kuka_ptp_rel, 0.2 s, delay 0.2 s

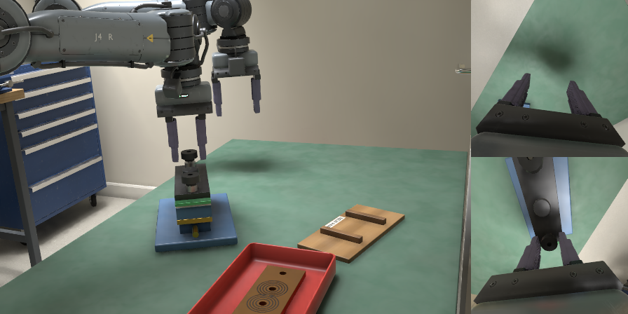R joints -6 5 -40 97 -40 -90 -9, 261 3 974, 0 0 -100, -100 1 0, 38. L joints -8 -3 6 102 -36 -95 -61, 377 222 1002, 0 1 -100, 100 -1 0, 72. Torso joints 713. Base. Camera 258 -910 1237, 9 95 -29, 99 -11 -6

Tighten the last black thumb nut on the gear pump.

R: PTP_REL {A1 1.89, A2 -1.20, A3 1.20, A4 -2.22, A5 -13.11, A6 0.30, A7 -10.27}
L: PTP_REL {A1 -0.06, A2 -0.02, A3 -0.02, A4 0.05, A5 0.00, A6 -0.01, A7 0.02}
